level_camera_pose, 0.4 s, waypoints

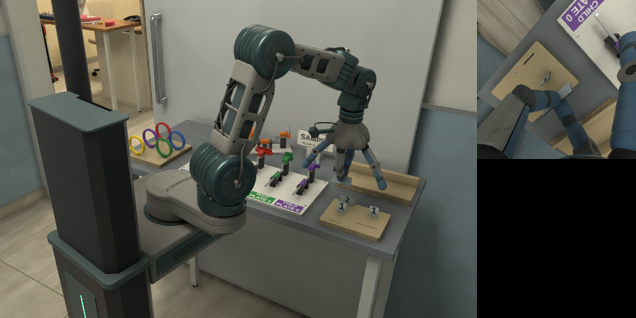R 283 561 1014, -1 100 1, 52 0 86, 0, tips 0 -6 156, 106 0 152, 0 8 157, -106 0 152. Base. Camera 682, 0 45 89, 100 -1 0
R571640503499600501552500586000t500500500i500500500m500500500r500500500 B500500500

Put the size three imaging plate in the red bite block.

R556640523500600500551500586000t500522485i493500504m500466473r508500504
